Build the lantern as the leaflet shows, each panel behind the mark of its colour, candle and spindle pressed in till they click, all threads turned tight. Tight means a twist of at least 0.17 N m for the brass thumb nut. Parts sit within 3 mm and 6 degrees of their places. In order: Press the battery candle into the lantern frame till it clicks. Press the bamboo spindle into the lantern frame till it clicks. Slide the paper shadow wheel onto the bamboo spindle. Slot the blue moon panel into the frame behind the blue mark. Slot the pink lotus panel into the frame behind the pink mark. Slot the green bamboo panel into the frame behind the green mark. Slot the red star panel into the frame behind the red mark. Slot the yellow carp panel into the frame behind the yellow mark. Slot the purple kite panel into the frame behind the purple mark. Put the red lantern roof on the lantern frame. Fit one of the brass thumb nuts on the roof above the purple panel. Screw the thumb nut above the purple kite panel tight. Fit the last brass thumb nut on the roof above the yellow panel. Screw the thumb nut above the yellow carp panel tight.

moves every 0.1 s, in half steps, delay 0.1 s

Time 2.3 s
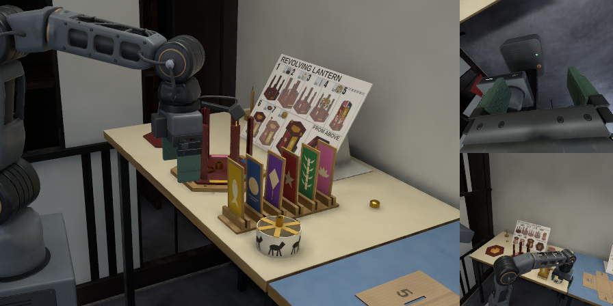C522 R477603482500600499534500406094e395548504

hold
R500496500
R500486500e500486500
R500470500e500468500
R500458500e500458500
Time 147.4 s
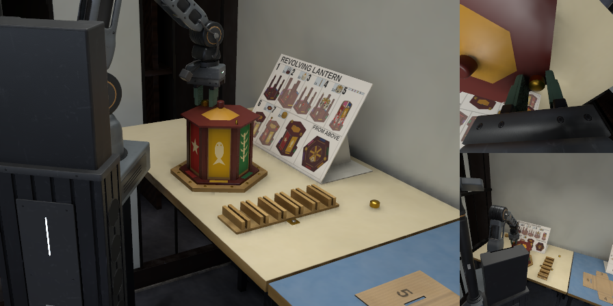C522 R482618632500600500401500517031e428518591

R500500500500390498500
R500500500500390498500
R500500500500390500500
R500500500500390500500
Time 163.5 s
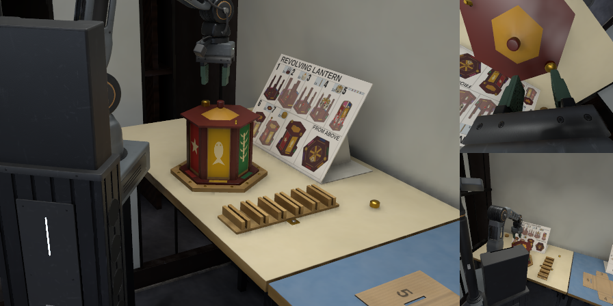C522 R496602624500600491400501509045e427517589

R596530444488466500500
R596536444490468500500
R596536444489470498500
R596536446491470497500
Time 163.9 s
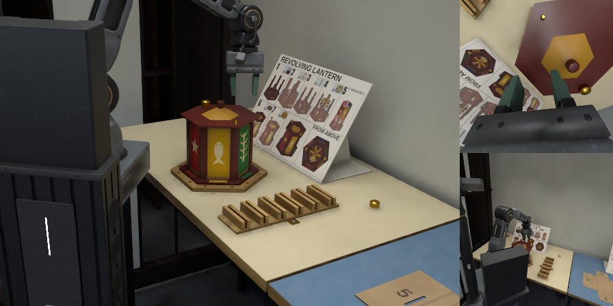C522 R516609612502599484401500485045e441521592

R596538446491468497500
R596538446491468495500
R596538446491468494500
R598536446491468494500
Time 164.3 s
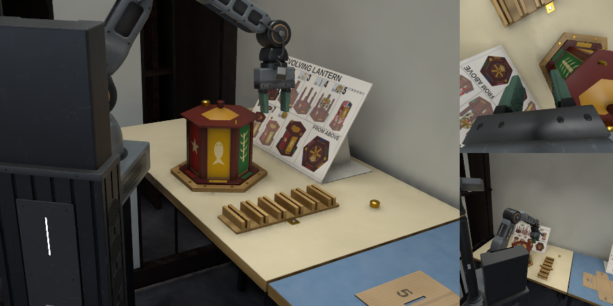C522 R536616600509597479407500463045e456529592

R596536446491470495500
R596536448491470495500
R596538448491468494500
R598538448492468491500
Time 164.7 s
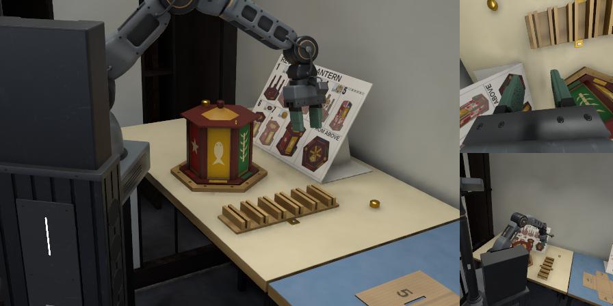C522 R556624588517596476418500442045e470539590

R598536448492468491500
R598536448493468493500
R598536448495468493500
R596540448494468491500
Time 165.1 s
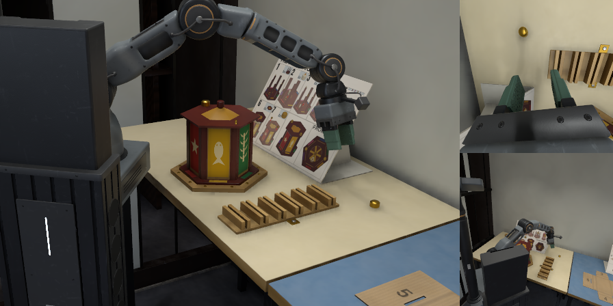C522 R577631577526594476434500425045e482554585

R596542448494468489500
R584552459494468491500
R564566470494468491500
R540566483496474491500
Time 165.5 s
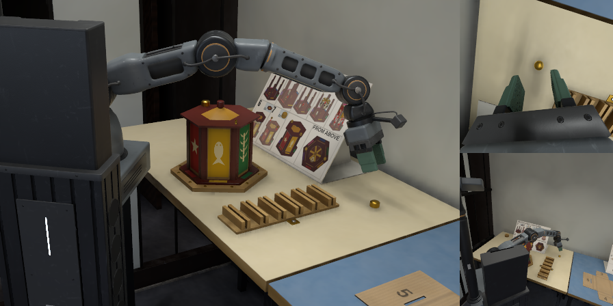C522 R592643568536591480453499412045e491575580

R519552493499482492500
R506532499499490496500
R502514500500496498500
hold
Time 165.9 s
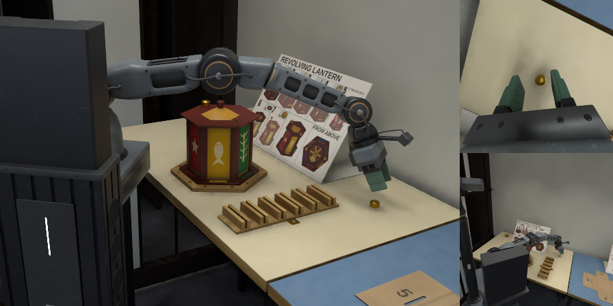C522 R594649568540590482459500409045e492580579

hold
hold
R494522499
R491542497
R494546499
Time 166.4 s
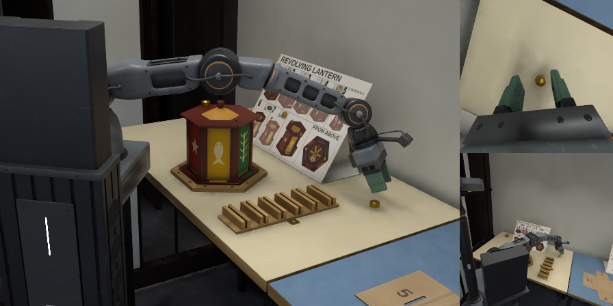C522 R593652567540590482459500409045e492581579

R498538500
R500530500
R500524500
hold
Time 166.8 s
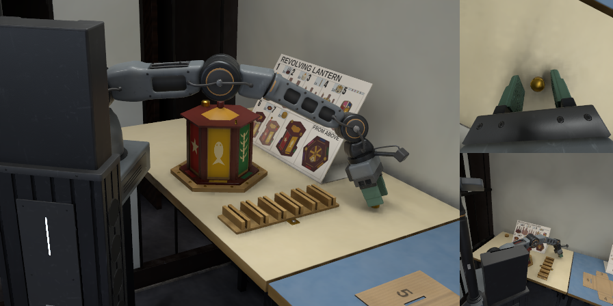C522 R592659567540590482458500409045e493585579

hold
R500500500
hold
R500500500500500500494
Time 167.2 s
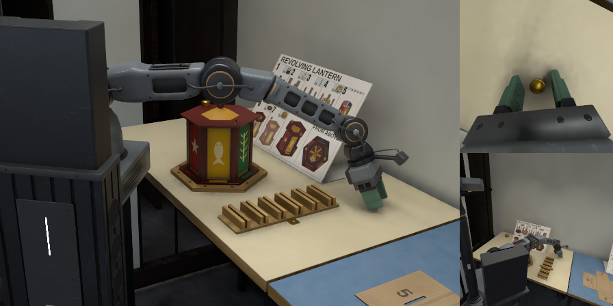C522 R592660567540590482458500409045e493586579

hold
hold
R500500500500500500494
hold
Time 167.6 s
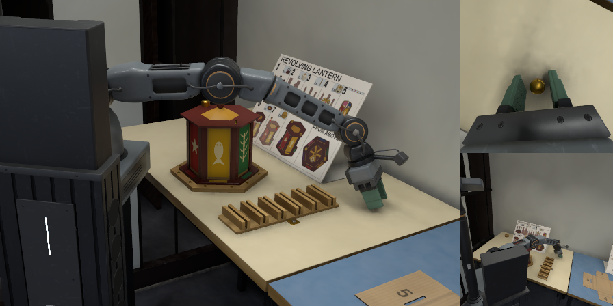C522 R592660567540590482458500409036e493586579

R500500500500500500494
hold
R500500500500500500494
hold
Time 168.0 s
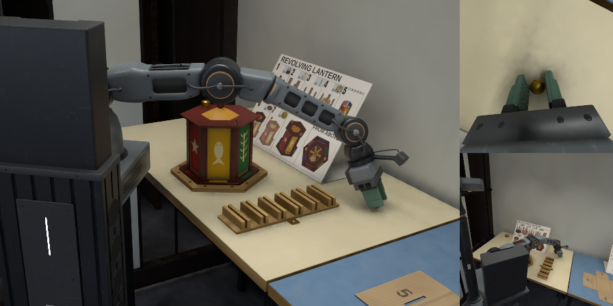C522 R592660567540590482458500409025e493586579

R498500500500500500494
hold
R500500500
R500496500500498500500
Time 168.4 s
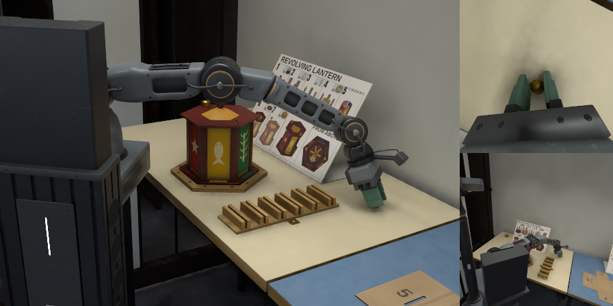C522 R592660567540590482458500409024e493585579

R498472502500486500500
R495446505500470500500
R483430509500450500500
R468430514500438500500
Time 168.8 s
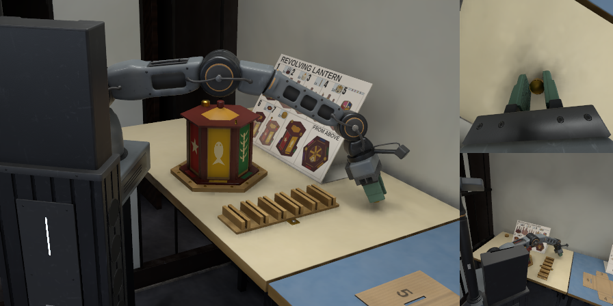C522 R592653568543590488473500404024e491574577

R451436519500432500500
R437444523500430500500
R428450527500430500500
R422452528500430500500
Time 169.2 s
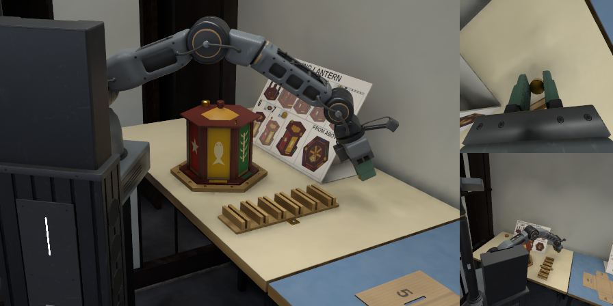C522 R578639573543590512529500404024e482555575

R418452529500430500500
R418454529500430500500
R416454529500428502500
R415454527500428502500
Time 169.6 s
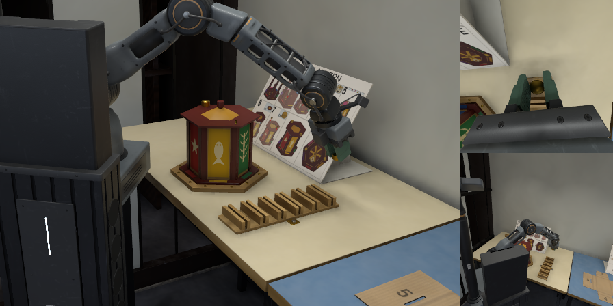C522 R561629580531590532572499431024e472541574

R415454527500430500500
R415454527498430500500
R415454525498430502500
R415454525498430502500
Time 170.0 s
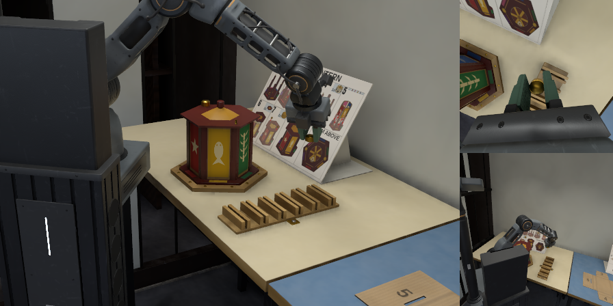C522 R543619585512590542597499475024e463533575

R415454523500428502500
R415454523500428502500
R415454523498430502500
R416454521498430502500
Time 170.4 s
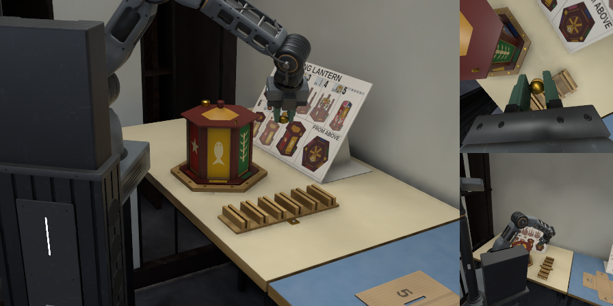C522 R527610590492590543598499520024e454527577

R416456519498430502500
R418458519500430502500
R428474517500430500500
R441494510498430500500
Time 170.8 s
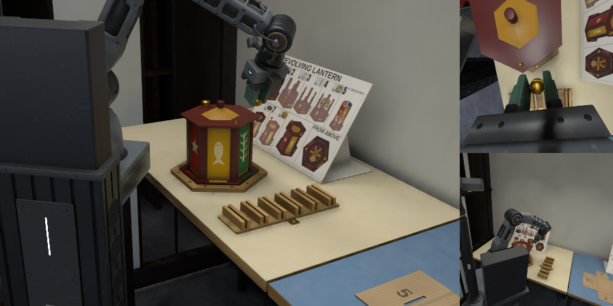C522 R508601595470590532571499570024e445522581

R458518505498434502500
R476536502498442502500
R488540500498462500500
R496530499500480500500
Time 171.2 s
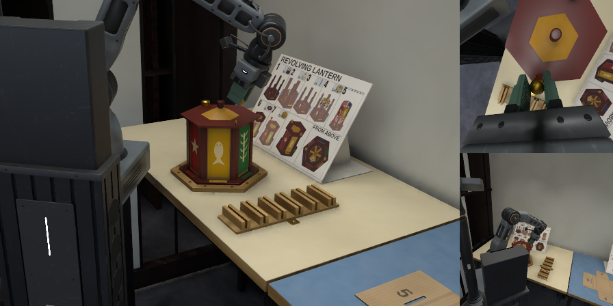C522 R502606596459590516537500593024e447523583

R500516498
hold
hold
hold
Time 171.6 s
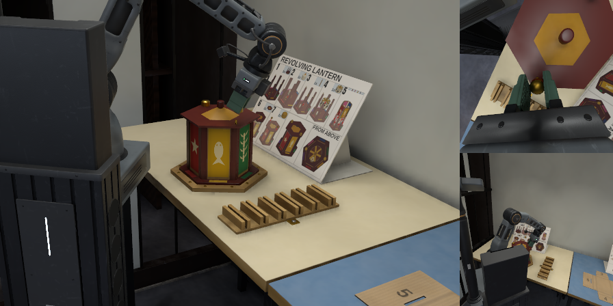C522 R502609596459590515534500594024e448523583

R496508501
R494518501498500500500
R494520499
R496518499
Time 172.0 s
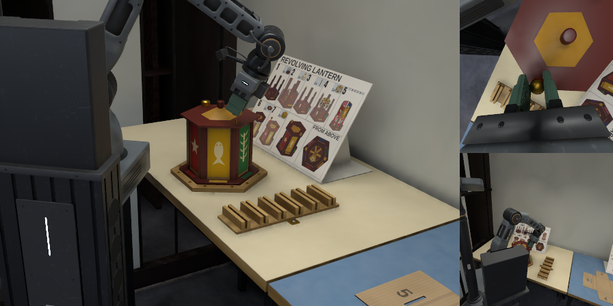C522 R501612596459590514534501594024e448524584

R498516498
R498514500
R498514500
R500512500
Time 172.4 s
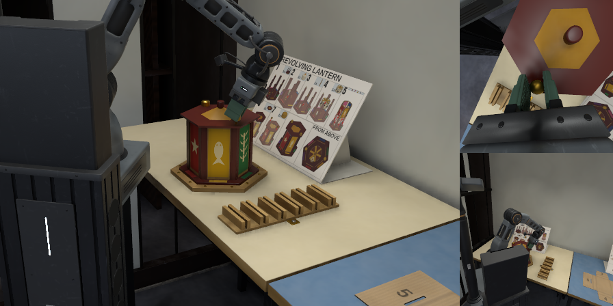C522 R501615596459590514534501594024e450524584

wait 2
R500500500500500500504
R500500500500498500510
R500502500500498498507
R500502500497498496500
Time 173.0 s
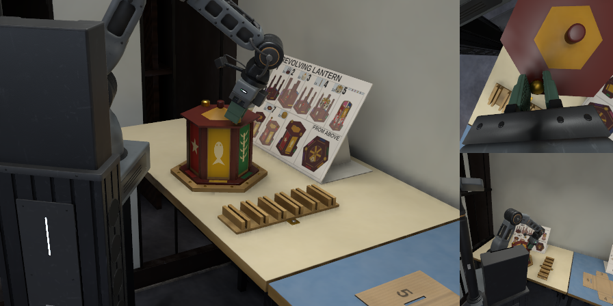C522 R501615596459590514533501594023e450524584

R502504500496494489500
R504506499493488475500
R508506499490478453500
R512506498489468437500
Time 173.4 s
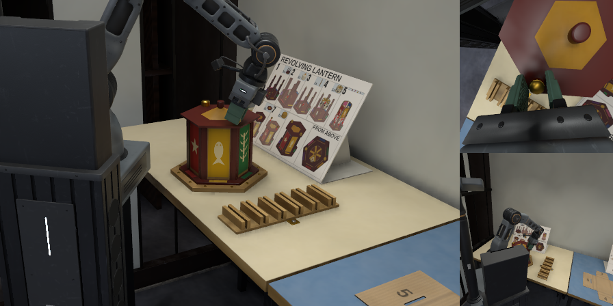C522 R501617595471595508527500596030e443521584

R510504500491474451500
R506500501497486472500
hold
hold
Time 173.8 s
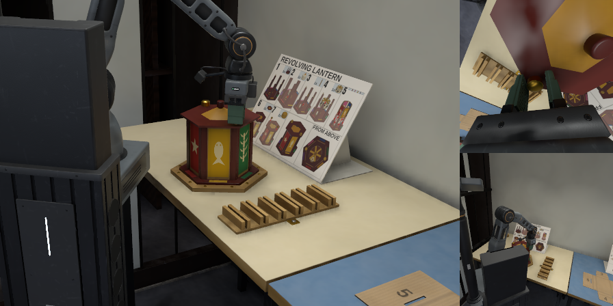C522 R503617596500600500511500599030e434519584

hold
hold
R497502496500502500494
R497502494500506500500
R497500496500510500500
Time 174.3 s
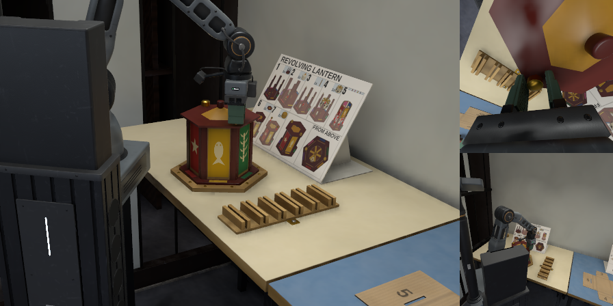C522 R503617595500600500512500599030e434518584

R500498500500514500500
R500500500500526500494
R500500498500542500500
R500500498500568500500
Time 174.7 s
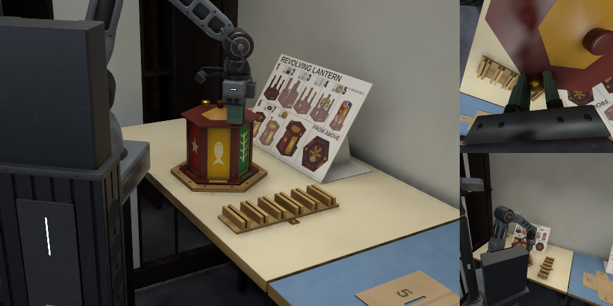C522 R503617595500600501528499596024e434518584

R500500498500590500494
R500500498500604502500
R500500498500612502500
R500500498500616502500
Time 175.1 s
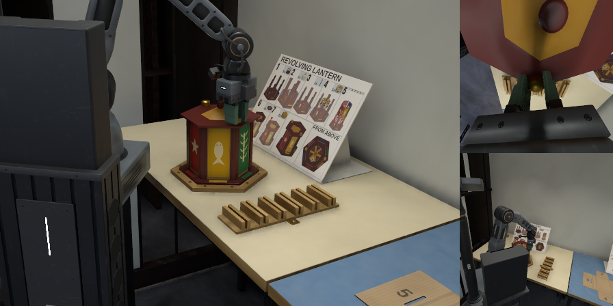C522 R503617595500600500582499558024e434518584

R500500498500616500500
R500500498500616500500
R500500498500616502500
R500500498500618502500
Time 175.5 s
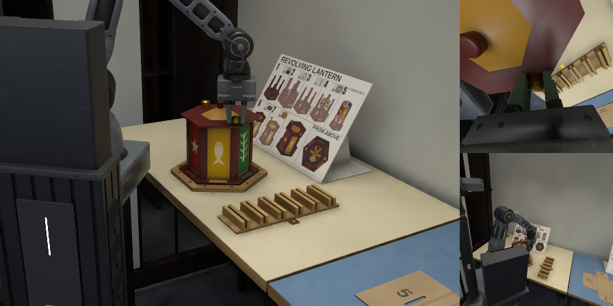C522 R503617595501600500597499477024e434518584

R500500498500618502500
R500500498500616502500
R500500498500616502500
R500500498502616500500
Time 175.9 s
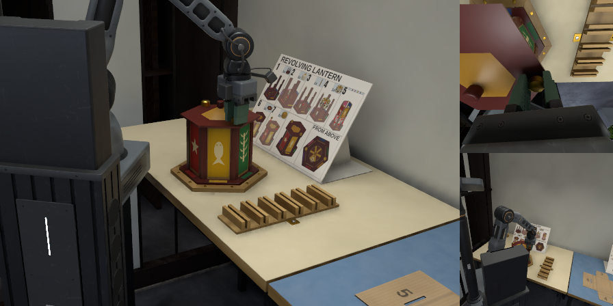C522 R503618595500600500537500407024e434519584

R500500498502618500500
R500500498502618502500
R500500498500616502500
R500500498500616502500
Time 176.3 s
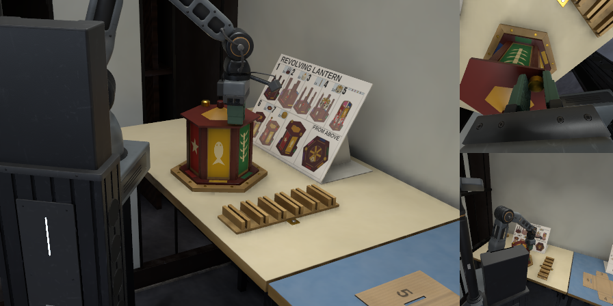C522 R503618595500600500463500407024e434519584

R500500498502616500500
R500500498500616500500
R500500500500616502500
R500500500502616500500
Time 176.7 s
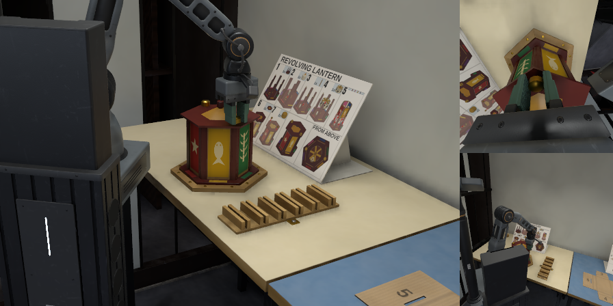C522 R503618595500600500403500477024e434519584

R500500500500616500500
R500500500500616502500
R500500500500616500500
R500500500500616500500
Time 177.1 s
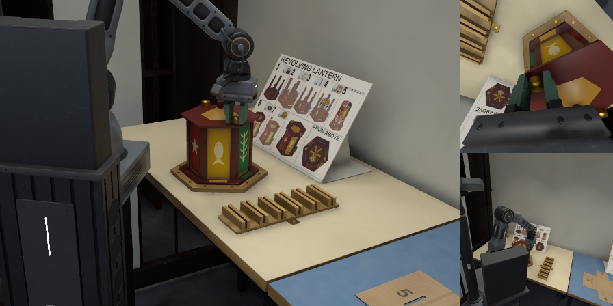C522 R503618595500600500413500550024e434519584

R500500500502608500500
R500500500502568500500
R500500498500526500500
hold
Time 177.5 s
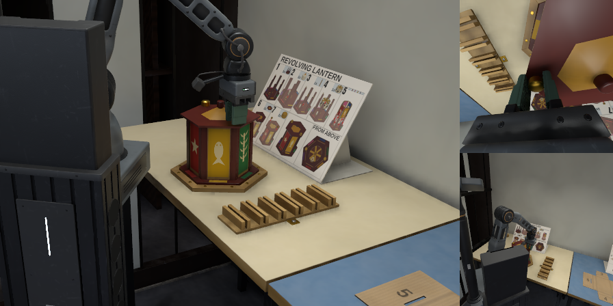C522 R503618595501600500459500591024e434518584

hold
R500498500500496500510
R500498500500494500507
R500498500500486500500
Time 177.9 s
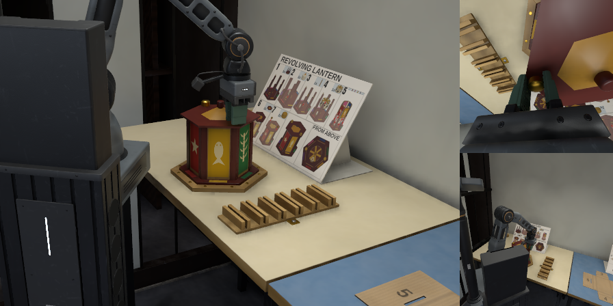C522 R503618595501600500458500591024e434518584

R500498500500472500500
R500498500500446500500
R500500500500422500500
R500502500500400500500
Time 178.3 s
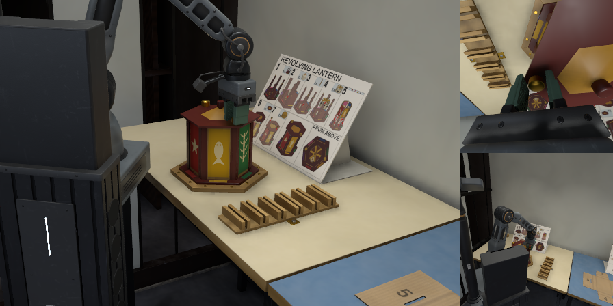C522 R503617595501600500427500569031e434518584

R500500500498388500500
R500500500498382500500
R500500500500380500500
R500500500500382500500
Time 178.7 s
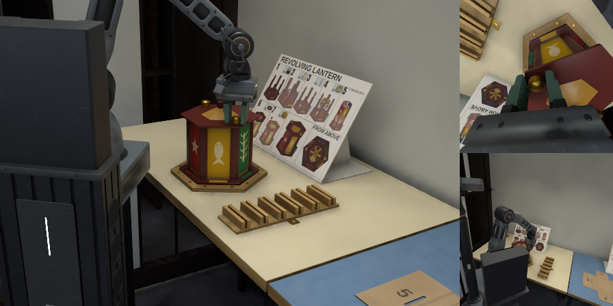C522 R503618595500600500400500501031e434519584

R500500500500382498500
R500500500500380498500
R500500500500380500500
R500500500500382500500
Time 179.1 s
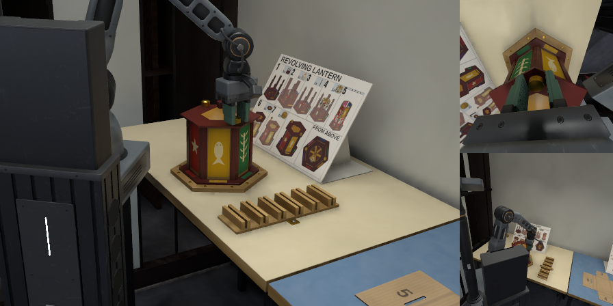C522 R503618595501600500444500417031e434518584

R500500500500382500500
R500500500498380500500
R500500500498380498500
R500500500500380498500
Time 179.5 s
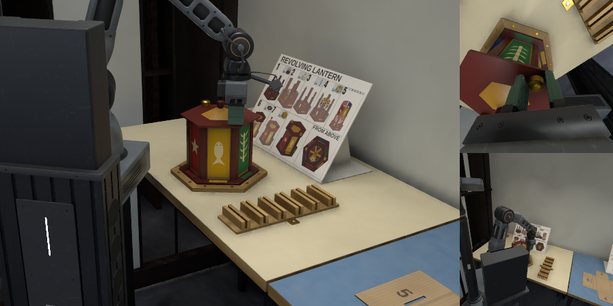C522 R503618595500600500518500402031e434518584

R500500500500382500500
R500500500500382500500
R500500500500380500500
R500500500500380498500
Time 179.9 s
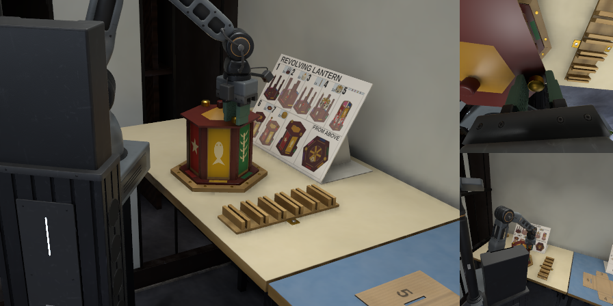C522 R503618595500600500592500461031e434518584

R500500500498380498500
R500500500498380498500
R500500500500382500500
R500500500500382500500
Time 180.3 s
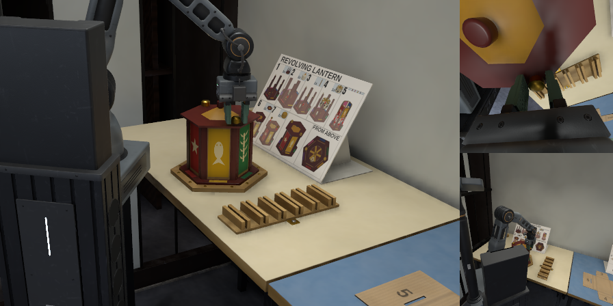C522 R503618595501600500593499537031e434518584

R500500500500380500500
R500498500500380498500
R500500500500390498500
R500500500500430500500
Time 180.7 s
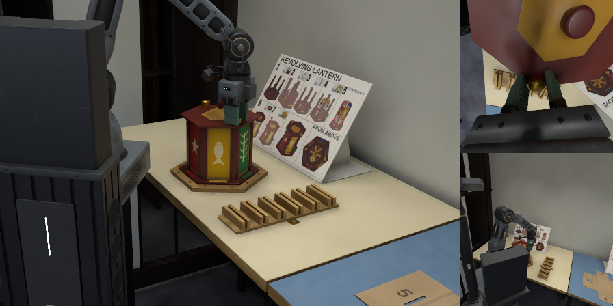C522 R503618595501600500522500597031e434518584

R500500500500474500500
hold
hold
R500500500500502500494
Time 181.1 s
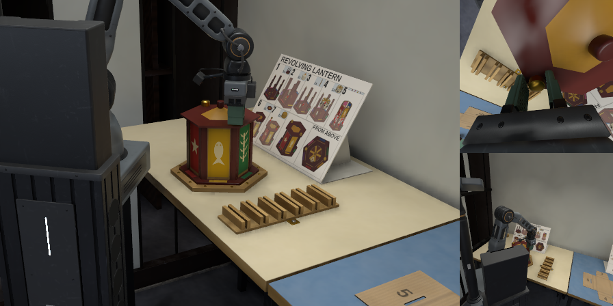C522 R503618595501600500511500599031e434518584

R500500500500504500500
R500500500500508500500
R500500500500514500500
R500500500500528500494
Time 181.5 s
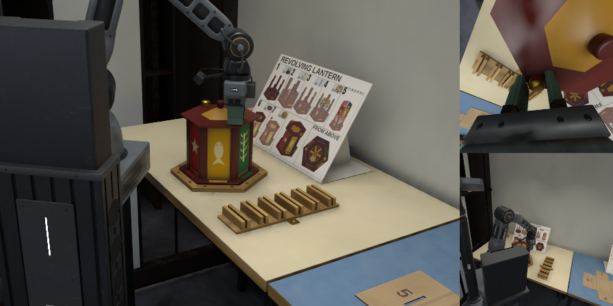C522 R503618595501600500515499599025e434518584

R500500498500544500500
R500500498500568502500
R500500498500590502494
R500500498500604500500
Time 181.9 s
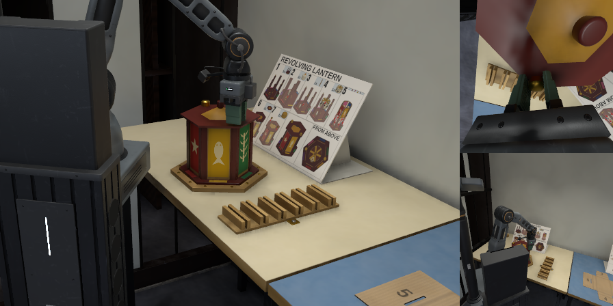C522 R503618595500600500560499580024e434518584

R500500498500612500500
R500500498500616502500
R500500498500616502500
R500500498500618502500
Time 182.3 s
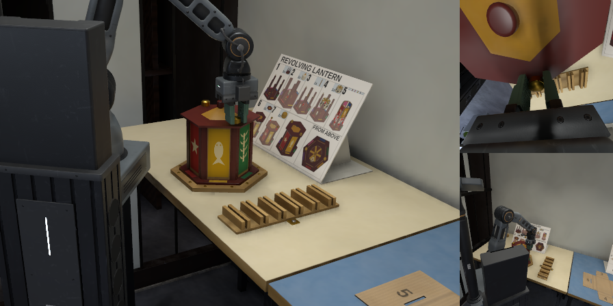C522 R503618595500600500598499520024e434518584

R500500498500618502500
R500500498500618502500
R500500498500618500500
R500500498500616500500
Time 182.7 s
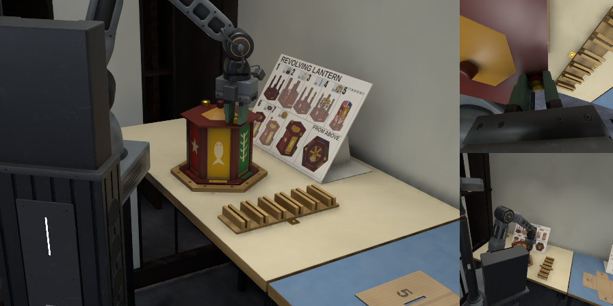C522 R503618595501600500579500439024e434518584

R500500498500616502500
R500500498502618502500
R500500498502618500500
R500500498500618500500
